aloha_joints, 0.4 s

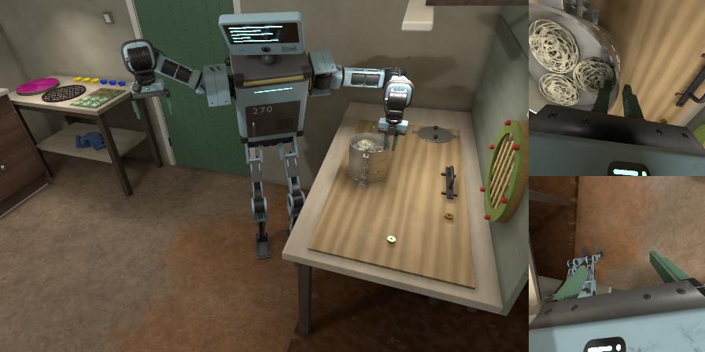R joints 23 122 17 94 124 -102 13, 379 -485 428, 0 0 -100, 0 -100 0, 110. L joints 84 80 -57 110 -93 93 -3, 425 450 164, 4 -3 -100, 52 85 0, 22. Torso joints 436. Base. Camera 1635 -206 973, -81 7 -58, 14 99 -7
[1.464, 1.397, -0.993, 1.924, -1.622, 1.621, -0.050, 0.20, 0.406, 2.133, 0.303, 1.649, 2.170, -1.779, 0.232, 1.00, 0.436, 0.000, 0.000, 0.000]

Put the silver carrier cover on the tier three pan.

[1.537, 1.392, -0.931, 1.917, -1.570, 1.741, -0.041, 0.21, 0.406, 2.133, 0.303, 1.649, 2.170, -1.779, 0.232, 1.00, 0.436, 0.000, 0.000, 0.000]
